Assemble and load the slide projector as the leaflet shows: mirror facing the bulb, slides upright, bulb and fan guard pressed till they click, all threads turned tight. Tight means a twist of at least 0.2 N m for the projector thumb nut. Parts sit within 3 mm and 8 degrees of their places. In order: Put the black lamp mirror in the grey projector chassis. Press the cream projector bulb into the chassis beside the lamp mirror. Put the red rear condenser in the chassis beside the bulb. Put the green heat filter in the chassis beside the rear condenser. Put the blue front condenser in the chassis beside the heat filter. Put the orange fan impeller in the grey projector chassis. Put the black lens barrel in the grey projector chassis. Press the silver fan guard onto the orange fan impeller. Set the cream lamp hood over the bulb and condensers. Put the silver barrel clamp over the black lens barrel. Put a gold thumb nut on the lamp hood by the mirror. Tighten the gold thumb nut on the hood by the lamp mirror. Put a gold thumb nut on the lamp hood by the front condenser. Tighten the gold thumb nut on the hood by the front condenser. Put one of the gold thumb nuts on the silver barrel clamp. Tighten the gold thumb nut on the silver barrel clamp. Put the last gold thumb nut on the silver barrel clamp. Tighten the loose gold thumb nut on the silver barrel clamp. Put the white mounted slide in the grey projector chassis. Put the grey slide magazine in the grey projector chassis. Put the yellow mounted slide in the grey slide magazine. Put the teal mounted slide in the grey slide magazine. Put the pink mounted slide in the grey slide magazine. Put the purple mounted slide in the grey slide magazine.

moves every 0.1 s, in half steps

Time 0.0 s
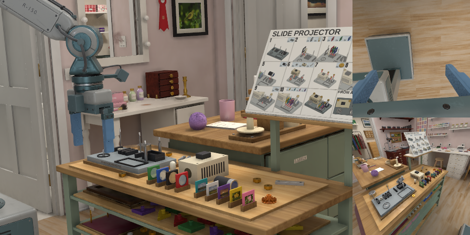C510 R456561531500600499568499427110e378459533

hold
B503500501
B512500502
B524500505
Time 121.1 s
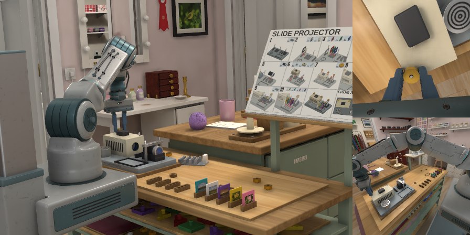C510 R444597763501600500405501467025e454515679

R501504498500544497500e400466504
R503504500500546497500e398484506
R504504501501546498500e400496507
R506504502500544497500e400514510
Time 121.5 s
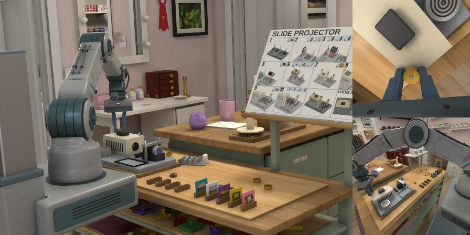C510 R443597763501600500400501498025e435511680

R506502502500532497500e428516508
hold
hold
R506502500
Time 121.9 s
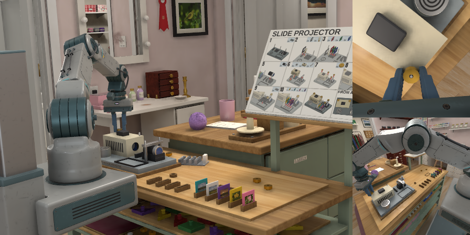C510 R443597763501600500401501511025e426513681

R506502500501502498510
R506500500
R504498498500500500500
R498490499
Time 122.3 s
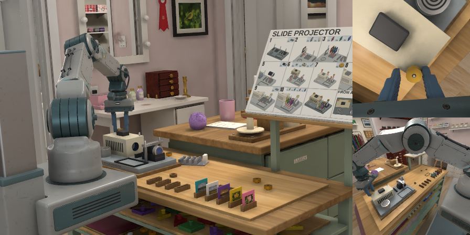C510 R444596763502600500401502512035e426512681

R500480500500498500500
R515470497500486500500
R535464493500468500508
R568472484500438500500
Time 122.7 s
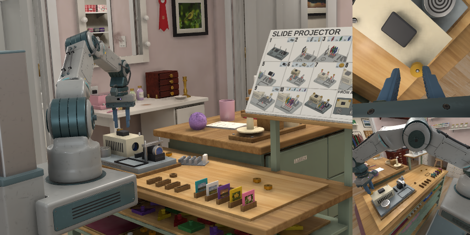C510 R447591763502600500400502501043e428510680

R593492479500412500503
R610518475499398502500
R613540475499396502500
R610562475500396500500
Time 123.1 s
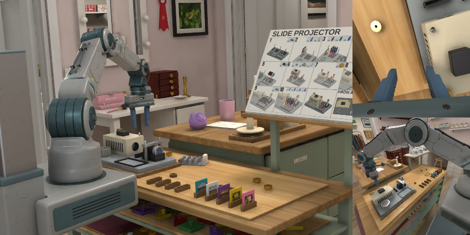C510 R468593758501600500421501439046e442508678

R606574477500398500500
R596578479500408500500
R585574480500420500500
R558556487500444500500
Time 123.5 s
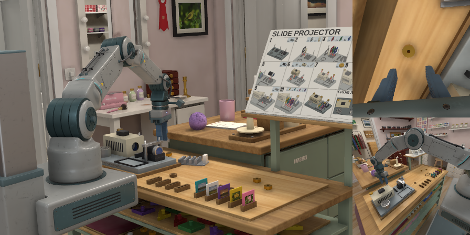C510 R488609754502600499474500403046e457516679

R532536493501468498500
R511518499
R504508498500496500500
hold
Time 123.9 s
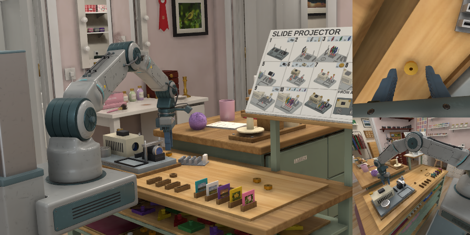C510 R492614753502600499489500401046e460519679

hold
hold
hold
R497510500
R494524500502502501500
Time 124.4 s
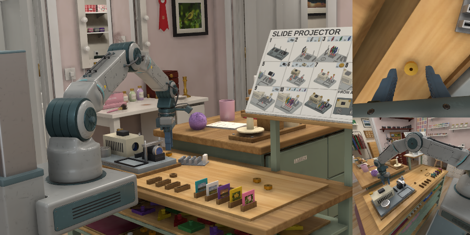C510 R492614753502600499489500401046e461520679

R494534500
R499532502
R500522500
R500512500500500500460
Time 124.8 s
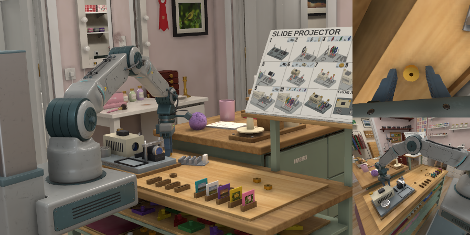C510 R491621753501600500488500401046e461523680

R500502500501500498460
R500500500501500498460
R500500500500498500490
R501498498500498500490
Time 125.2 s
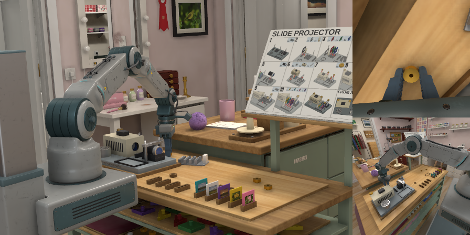C510 R491621753502600500488500401025e461523680

R501484498500496500490
R498466499500488500500
R491446498500464500500
R487438494500438500500
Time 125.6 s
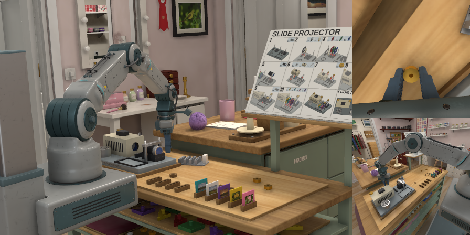C510 R491615753502600500500500400025e461519679

R481432492502410501500
R478434489502392501500
R476434488502384501500
R473434488502382501500
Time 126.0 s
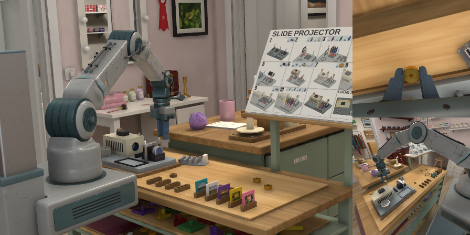C510 R487602751501600501565501424025e463508673

R475438489502382501500
R476446488500382500500
R476460488500382500500
R475474487502382501500
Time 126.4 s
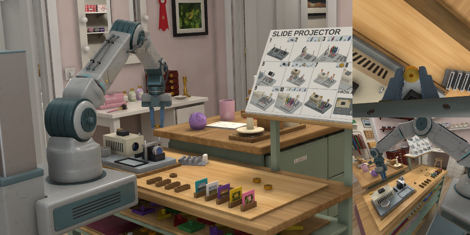C510 R482591749499600501600501497025e465502667

R476490488502382501500
R476496488503382500500
R476500488501382498500
R476498488501382498500
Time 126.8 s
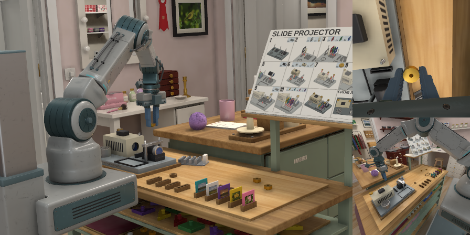C510 R477590746499600500569501573025e469500664

R476498488500382500500
R476500488500382500500
R476500488502382501500
R478500486502382501500
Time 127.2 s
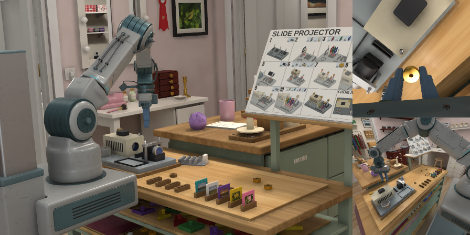C510 R472590744500600498492502600025e473500662

R478498486503382500500
R476500488501384498500
R478502489501388498500
R479506490502398501500e525512492
